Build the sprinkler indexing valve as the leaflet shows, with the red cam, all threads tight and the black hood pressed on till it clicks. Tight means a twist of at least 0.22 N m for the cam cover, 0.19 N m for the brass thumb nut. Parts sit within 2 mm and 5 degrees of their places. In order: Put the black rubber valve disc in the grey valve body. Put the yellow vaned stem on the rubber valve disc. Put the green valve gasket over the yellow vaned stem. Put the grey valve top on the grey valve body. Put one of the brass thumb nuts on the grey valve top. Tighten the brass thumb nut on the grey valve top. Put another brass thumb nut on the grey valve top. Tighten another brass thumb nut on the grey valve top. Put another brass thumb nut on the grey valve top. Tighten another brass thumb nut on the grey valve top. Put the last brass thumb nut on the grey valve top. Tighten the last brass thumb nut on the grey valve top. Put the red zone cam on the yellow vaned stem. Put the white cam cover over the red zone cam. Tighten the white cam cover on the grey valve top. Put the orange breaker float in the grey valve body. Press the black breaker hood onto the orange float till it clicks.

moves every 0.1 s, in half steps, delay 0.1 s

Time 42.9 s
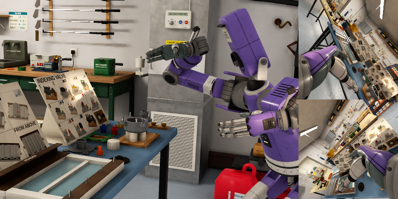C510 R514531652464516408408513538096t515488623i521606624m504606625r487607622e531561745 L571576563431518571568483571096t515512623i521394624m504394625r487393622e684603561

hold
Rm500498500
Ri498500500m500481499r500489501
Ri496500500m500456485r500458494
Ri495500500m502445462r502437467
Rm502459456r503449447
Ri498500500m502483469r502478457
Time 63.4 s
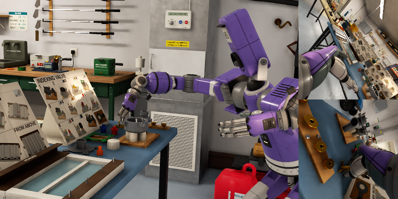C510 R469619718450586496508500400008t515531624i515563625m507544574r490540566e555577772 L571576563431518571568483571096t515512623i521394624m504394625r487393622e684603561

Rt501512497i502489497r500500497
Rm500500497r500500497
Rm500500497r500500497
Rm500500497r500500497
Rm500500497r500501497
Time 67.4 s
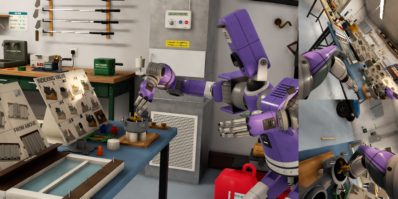C510 R490596661450586490513497401004t516534624i516561625m507545563r490543556e535579753 L571576563431518571568483571096t515512623i521394624m504394625r487393622e684603561

R500512500
R500512500
R500512500
R500510500
R500506500
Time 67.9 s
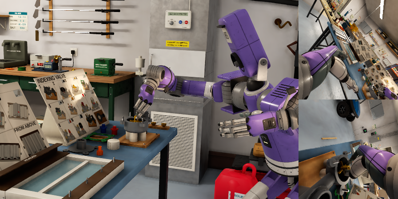C510 R490599661450586490513496401004t516534624i516561625m507545563r490543556e535580754 L571576563431518571568483571096t515512623i521394624m504394625r487393622e684603561

hold
hold
Rt501508498i500492498
Rt501504499i500496499
Rt500499500i501500500
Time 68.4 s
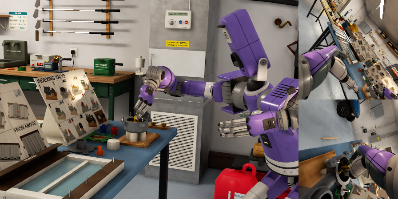C510 R490599661450586490513496401004t516534624i516561625m507545563r490543556e536580754 L571576563431518571568483571096t515512623i521394624m504394625r487393622e684603561

Rt500499500i501501500
Rt500498500i500502500
Rt500498500i500502500
Rt500497500i500503500
Rt500496500m500499503r500499502
Rt500496500i499503500m500499506r500498506
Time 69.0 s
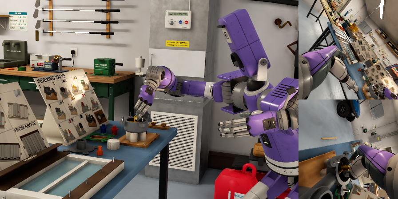C510 R490599661450586490513497401010t515530624i516565625m507545563r490543556e536580754 L571576563431518571568483571096t515512623i521394624m504394625r487393622e684603561

Rr500498508
Rm499500506r500498506
Rm500500502r500499504
Ri500501500m500500502r500500503
Rm500500502r500500502
hold
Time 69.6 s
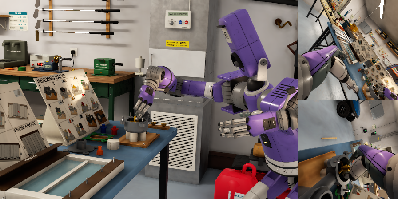C510 R490599661450586490513497401014t515527624i515568625m507544571r490540565e536580754 L571576563431518571568483571096t515512623i521394624m504394625r487393622e684603561

Rm500500502
R500482500m500500502
R500458500
R500444500
R500446500
R500464500
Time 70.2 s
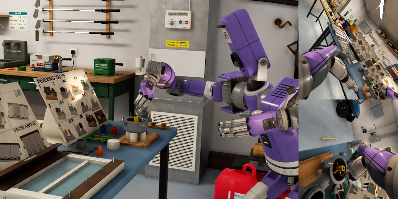C510 R490592661450586490513496401014t515527624i516568625m506543574r490540566e534578752 L571576563431518571568483571096t515512623i521394624m504394625r487393622e684603561

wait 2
R500500500
hold
Rt500497501i500503501m500500502
Rt499488502i500512502m499502515
Rt499475502i503525502m498519539
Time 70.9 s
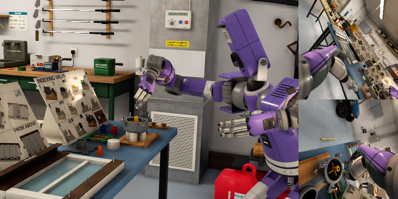C510 R490588661450586490513497401017t515525624i516570626m506543575r490540566e533577751 L571576563431518571568483571096t515512623i521394624m504394625r487393622e684603561

Rt500468499i504530499m497548547
Rt501473497i506523497m500558533
Ri506512497m502540511
Rm502521500
Ri502502499
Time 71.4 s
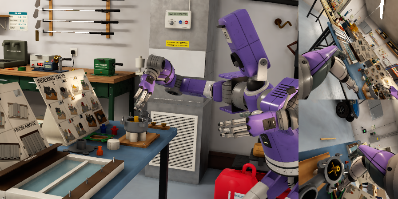C510 R490588661450586490513497401096t515489623i523604625m506600625r490540566e533577751 L571576563431518571568483571096t515512623i521394624m504394625r487393622e684603561

Rt500502501i498498501m498503500
Rt501508501i498499500m498511498
Ri499487503m499511498
Rt501506501i502481504m500510499
Rt500498500i503481503m500505500
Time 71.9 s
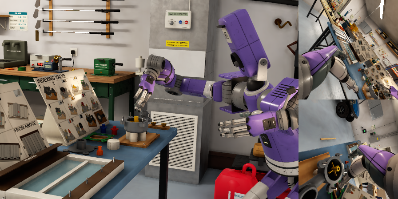C510 R490588661450586490513497401096t516494624i522596627m504615623r490540566e533577751 L571576563431518571568483571096t515512623i521394624m504394625r487393622e684603561

Rt500494499i502481501m500502500
Rt500496500i500481500
Rt500502500i498482498
Rt500505501i498482497
Ri498482496
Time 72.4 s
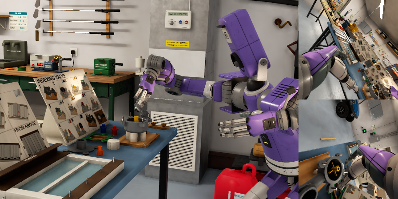C510 R490588661450586490513497401084t516492624i523565628m504618624r490540566e533577751 L571576563431518571568483571096t515512623i521394624m504394625r487393622e684603561

Ri498484495
hold
hold
R485486501501504494500i500497498
R469478501501510486500i500498498
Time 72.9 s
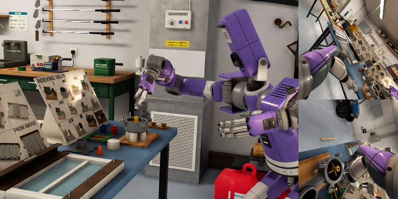C510 R490587661450586491513497401071t516496625i521546622m504618624r490540566e533577751 L571576563431518571568483571096t515512623i521394624m504394625r487393622e684603561

R442502502499514477500i500498498e479490466
R420538506501518471500i499497497
R412562508501520469500i499497497
R410570507501520469500i500497497
R412566506501520471500i500497497
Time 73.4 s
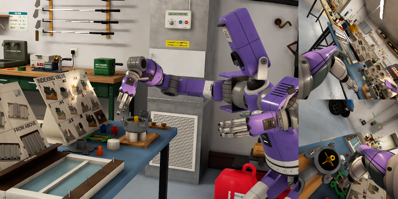C510 R473594662471596497498496400069t516496625i520541618m504618623r490540566e528577742 L571576563431518570568483571096t515512623i521394624m504394625r487393622e684602561

R414568508500520473500i500497496
R418568507500520473500i500497496
R431564506500518475500i500497496
R454556503500514482500i500497496
R473548502501510488500i500497496
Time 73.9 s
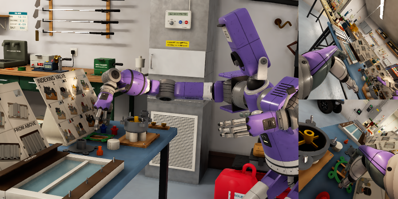C510 R454611664496600499481499402066t516496625i520536612m504618623r490540566e521579723 L571576563431518570568483571096t515512623i521394624m504394625r487393622e684602561

R487528501501506494500i499498496
Ri499498496
Ri499498496
Ri500498496
Ri500499496
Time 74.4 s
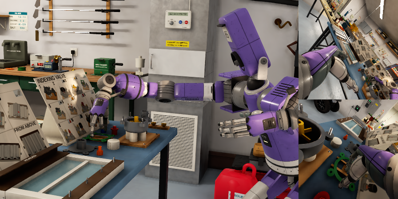C510 R452616664500600500477500403064t516496625i519532604m504618623r490540566e520580717 L571576563431518571568483571096t515512623i521394624m504394625r487393622e684602561

Ri500499496
R500508500i500499496
R500520500i500499495
R500528502i500499495
R500528502i500499495
R500518500i500500495
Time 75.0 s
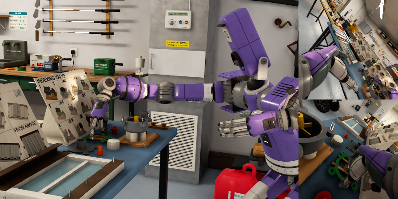C510 R451621664500600500477500403063t516496625i519530596m504618623r490540566e520582717 L571576563431518571568483571096t515512623i521394624m504394625r487393622e684602561

Ri500500495
R500502498i500500495
Ri500500495
Ri500500495
Ri500500499
Ri500500499
Ri500500499
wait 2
Rt501502500i500500499m500495501
hold
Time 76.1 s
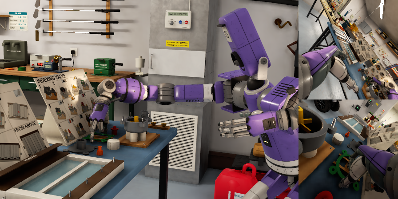C510 R452622664500600500477500403063t516496625i519530585m504618623r490540566e520583717 L571576563431518571568483571096t515512623i521394624m504394625r487393622e684602561

Rt501502500m500495501
Rt501503500i500500499m500495501
Rt500504500m500495501
Rt500504500m500495501
Rt500505500m499495501
Rt499507500i500501499
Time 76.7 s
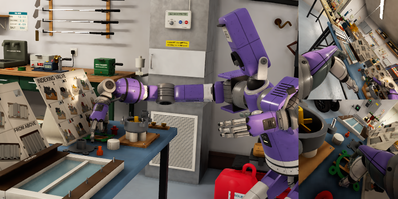C510 R451622664500600500477500403056t518500625i519530584m504611625r490540566e520583717 L571576563431518571568483571096t515512623i521394624m504394625r487393622e684602561

Rt499508500
hold
Rt499506501i500500499m501495501
hold
R500496500
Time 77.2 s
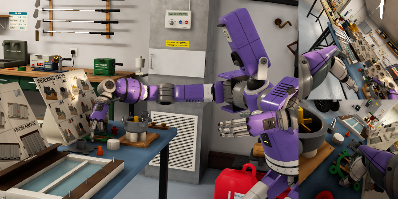C510 R451622664500600500477500403055t517501624i519531583m503612625r490540566e520583717 L571576563431518571568483571096t515512623i521394624m504394625r487393622e684602561

R500472500
R500446500
R500430500500508502500e496462509
R500428500500516500500
R501434502500526500500
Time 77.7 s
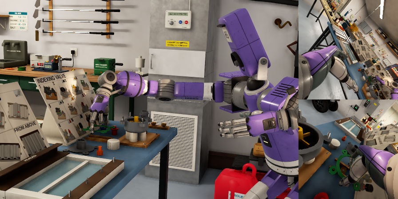C510 R451611664499600500473500404055t517501625i519531582m504612625r490540566e520579718 L571576563431518571568483571096t515512623i521394624m504394625r487393622e684602561

R502446499500534500500
R506456499500538500500
R513456499500538500500
R521460497498538500500
R528464494498538500500
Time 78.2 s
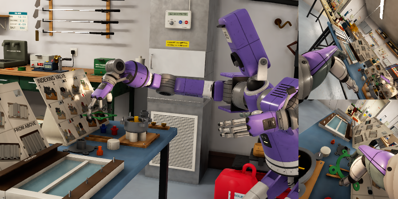C510 R453598664500600500445500416055t517501625i519531582m504612625r490540566e521573725 L571576563431518571569483571096t515512623i521394624m504394625r487393622e684603561

R534472496500538500500
R538478495500536500500
R543484494500536500500
R545490494500538500500e507484520
R547494495500538498500
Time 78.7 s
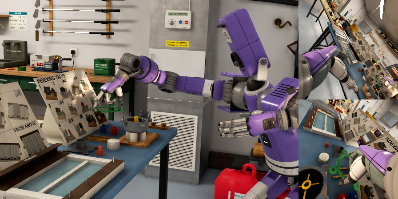C510 R463591663499600500420499440055t517501625i519531582m504612625r490540566e524571733 L571576563431518571568483571096t515512623i521394624m504394625r487393622e684603561

R547494493499538498500
R547496493500538498500
R547498493500538500500
R547498493500538500500
R545498494500538500500
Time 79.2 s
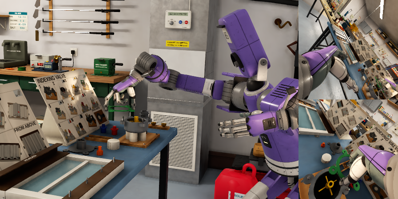C510 R476591661499600500404499471055t517501625i519531582m504612625r490540566e525568735 L571576563431518571568483571096t515512623i521394624m504394625r487393622e684603561

R545500492500536498500
R545502492500536498500
R545504492500538498500e493486476
R543508494500538500500e495478476
R534518496500536500500e497478479
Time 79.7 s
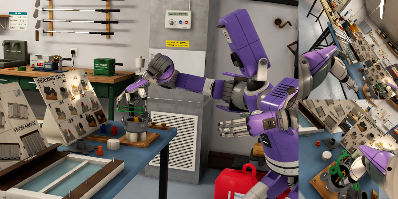C510 R487591660500600500400500505055t517501625i519531582m504612625r490540566e524566731 L571576563431518571568483571096t515512623i521394624m504394625r487393622e684603561

R521524497500530500500e498482483
R509518498500518498500e498490489
hold
hold
hold
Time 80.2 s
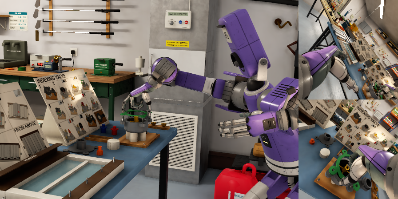C510 R491595659500600500403500522055t517501625i519531582m504612625r490540566e523562727 L571576563431518571568483571096t515512623i521394624m504394625r487393622e684603561

hold
R500502498500502500500
R503506497500504500500e501490496
R502508499e502490500
R502510499e502492500
R500512500e501496502
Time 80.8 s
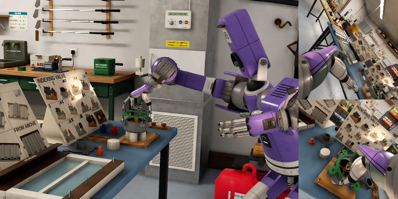C510 R492596659500600500403500524055t517501625i519531582m504612625r490540566e523561727 L571576563431518571568483571096t515512623i521394624m504394625r487393622e684603561

R500512500
R500510500
R500512500
R500512500
R500512500
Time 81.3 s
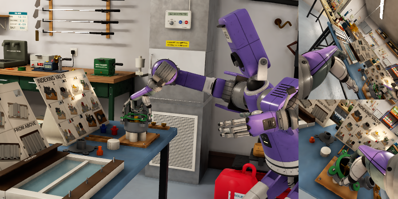C510 R492599659500600500403500524055t517501625i519531582m504612625r490540566e524561727 L571576563431518571568483571096t515512623i521394624m504394625r487393622e684603561

R500512500
R500514500
Ri500500499
R500500500500500500500
hold
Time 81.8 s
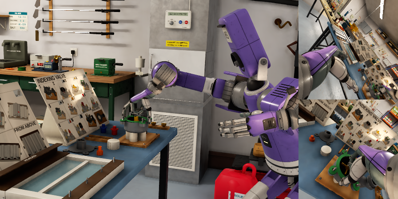C510 R492601659500600500403500524055t517502625i519531582m503613624r490540566e523563728 L571576563431518571568483571096t515512623i521394624m504394625r487393622e684603561

hold
Ri500501499
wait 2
Rt499500500i500500498m500499500
Rt498498501m500505499
Rt498499501
Rt499499500m500505498
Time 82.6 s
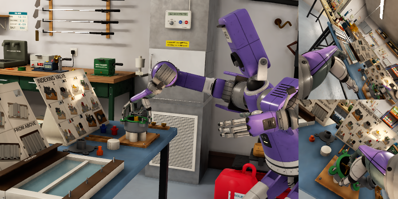C510 R492601659499600500403500524058t517500625i519532579m503614624r490540566e523563728 L571576563431518571568483571096t515512623i521394624m504394625r487393622e684603561

Rt499496499m500502499
hold
Rm500500501
hold
Rt499500500
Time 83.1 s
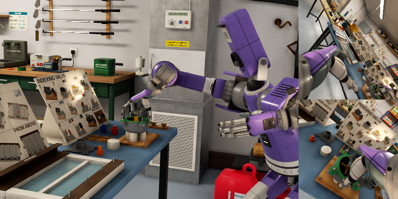C510 R492601659499600500403499524065t515496625i519532579m503619623r490540566e523563728 L571576563431518571568483571096t515512623i521394624m504394625r487393622e684603561

hold
Rt500501500m501500500
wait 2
R500472500
R500446500e508458494
R500434500e511450497
R500442500e508464494
R500466500e503484495
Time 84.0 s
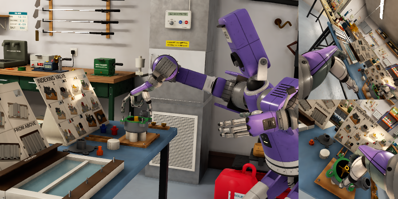C510 R492592659499600500403499524064t514497625i519532579m504619623r490540566e525556727 L571576563431518571568483571096t515512623i521394624m504394625r487393622e684603561

hold
hold
hold
hold
Rt500499500i501502513m500492502
Rt500496500i501519538m500463500
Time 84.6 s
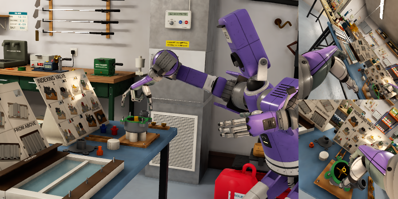C510 R492587659499600500403499524063t514497625i519532579m504618623r490540566e525554727 L571576563431518571568483571096t515512623i521394624m504394625r487393622e684603561

Rt501493499i501551546m500437481
Rt501493499i499566530m502438457
Ri496553507m502464457
Rt500498499i495527496m502488474
Rm500497491
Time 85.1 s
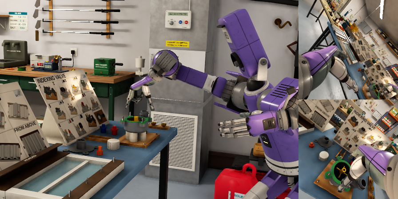C510 R492588659499600500403500524069t515489623i518601626m506544583r490540566e525554727 L571576563431518571568483571096t515512623i521394624m504394625r487393622e684603561

Rm500500494
hold
hold
hold
hold
R480502487505486503500t500504501i500499500
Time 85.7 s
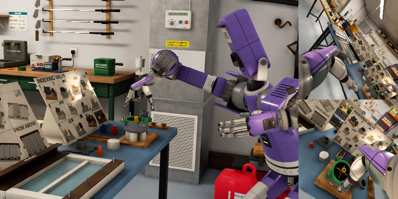C510 R492588659499600500403499524072t515488623i515606624m506544575r490540566e525554727 L571576563431518571568483571096t515512623i521394624m504394625r487393622e684603561

R459506474511472505500t500512502i500494502
R450508467513466507500t500517501i500489501
R450506467513466507500t500514501i500485501
R450506467512466509500t500511500i500488500
R450508467512464509500i500489500e495500478
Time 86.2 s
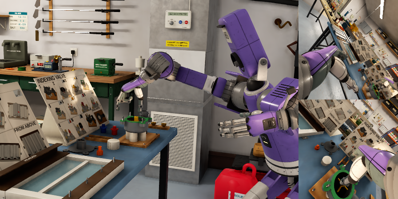C510 R481589652494599509400494499047t515505625i515591625m506544575r490540566e524555722 L571576563431518571568483571096t515512623i521394624m504394625r487393622e684603561

R448508467514464510500t500507500i500495500
R448506467512464509500t500504500i500495500
R450508467512464509500t500503500i500496500
R450506467512464509500t501516498i501483498m500500497r500500498
R450506467512464509500t500501500i500497500m500500499r501500500
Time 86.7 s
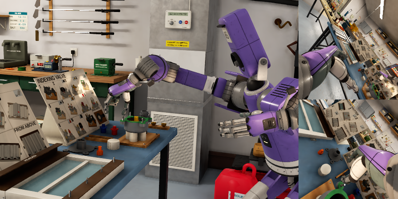C510 R467590644482597517406489467034t515513624i515581625m506544574r490540566e522556716 L571576563431518571568483571096t515512623i521394624m504394625r487393622e684603561

R451508466512464509500t500497500i500503500r500500501
R448508467512464509500i499508501m500500502r500500501
R450508467513464507500e497506468
R450508467513464507500e498504465
R450508467512466509500
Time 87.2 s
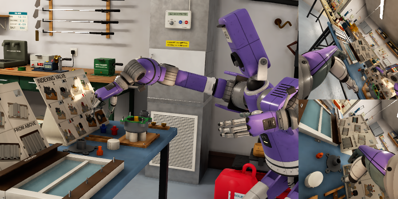C510 R454592636470593521423489438034t515513624i515581626m506544574r490540566e521559708 L571576563431518571568483571096t515512623i521394624m504394625r487393622e684603561

R452514470512466509500
R456522471512464509500
R459532474512464509500
R466542479512466509500
R477552486512466509500
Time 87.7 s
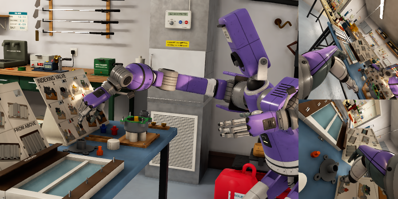C510 R441598628457588520447493416034t515513624i515581626m506544575r490540566e521563697 L571576563431518571568483571096t515512623i521394624m504394625r487393622e684602561

R487556493512466509500
R495556497511468507500
R498548500509472506500
R500530500507482504500
R502510500
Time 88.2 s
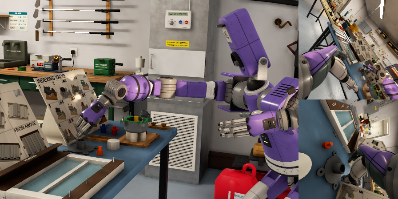C510 R438611626446583515472500404034t515513624i515581626m506544575r490540566e520572696 L571576563431518571568483571096t515512623i521394624m504394625r487393622e684602561

hold
hold
R500516502
R498530501498500500500
R498534500
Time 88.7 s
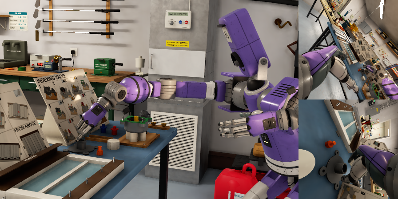C510 R439614627446583515474501404034t515513624i515581626m506544575r490540566e520573696 L571576563431518571568483571096t515512623i521394624m504394625r487393622e684602561

R500526500
R502516499
hold
R500500500
Re498492500
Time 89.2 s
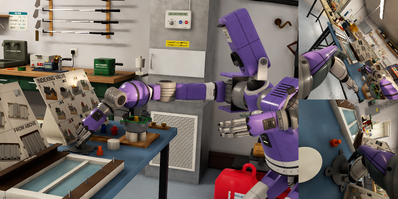C510 R439618627446583514474500404034t515513624i515581626m506544575r490540566e520576697 L571576563431518571568483571096t515512623i521394624m504394625r487393622e684602561

hold
hold
hold
Rt500504500i500497500
Rt500510500i500492500
Rt500502500i500498500
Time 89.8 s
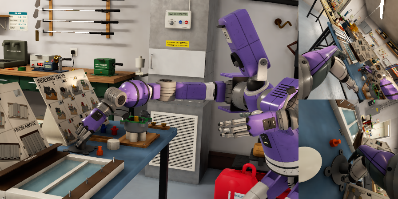C510 R438618627446583514474500404034t515514624i515580626m506544575r490540566e520575697 L571576563431518571568483571096t515512623i521394624m504394625r487393622e684603561

Rt500506499i501494499m500500498r500500499
Rt500501500i500497500m501500500r500500501
Rt500503500i500495500r500500501
Rt500503500i500496500m500500501
Rt500501500i500499500
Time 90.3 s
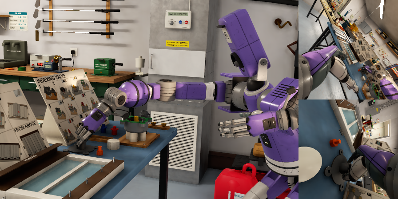C510 R438618627446583514474500404022t515521624i515573626m507544574r490540567e520575697 L571576563431518571568483571096t515512623i521394624m504394625r487393622e684603561

Rt500503499i500496499m499500499r500500499
Rt500507499i501491498m500500497r500500497
Rt500510498i501488497
Ri501490498m500500497r500500497
Rt501511498i501490498m500500497r500500497
Rm500500497r500500497
Rm500500497r500500497
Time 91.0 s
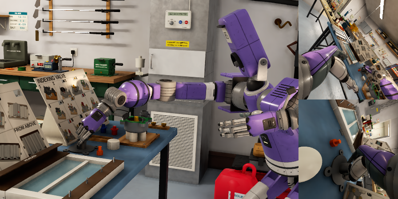C510 R438618627446583515474500404020t515522624i515570625m506544570r490540562e520575697 L571576563431518571568483571096t515512623i521394624m504394625r487393622e684603561

R500496500m500500497r500500497
R500472500
R500444500m500500497r500501497
R500412500
R503398503
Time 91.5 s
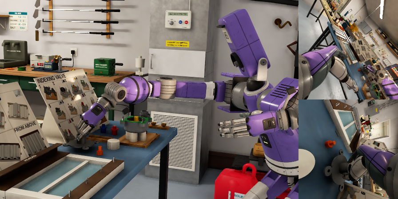C510 R438610627446583514474500404020t516522624i515570625m506544565r490541558e520573697 L571576563431518571568483571096t515512623i521394624m504394625r487393622e684603561

R516396510m500501498r500501499
R534404522e504446542 Le500498500
R559428539
R578458552r500501499
R590478561500498500500
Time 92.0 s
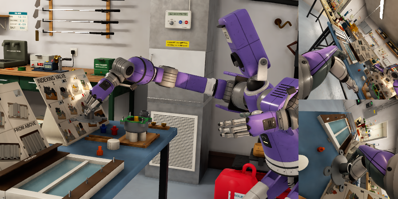C510 R448588632446583514474500404020t516522624i515570625m506545563r490542556e521561705 L571576563431518571569483571096t515512623i521394624m504394625r487393622e684603561

R590488561
R591490559e523490592
R593492559e528494589
R595492560e530500581
R593494559e533504578
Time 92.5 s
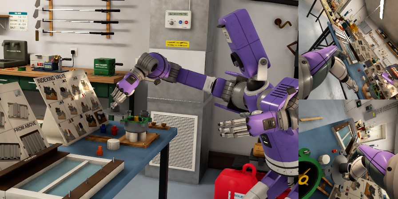C510 R471584648445582514475499403020t516522624i515570625m506545563r490543555e525559731 L571576563431518571569483571096t515512623i521394624m504394625r487393622e684603561

R583498555501498496500e533502568
R571506546e530506556
R548518532e521510540
R527526517500500498500
R511520507
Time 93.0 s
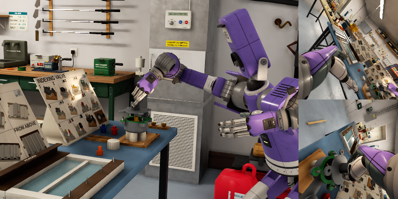C510 R489586660446583513476499403020t516522624i515570625m506545563r490543555e533560748 L571576563431518571569483571096t515512623i521394624m504394625r487393622e684602561

R504508501
hold
hold
R500500500
R500502500500498498500
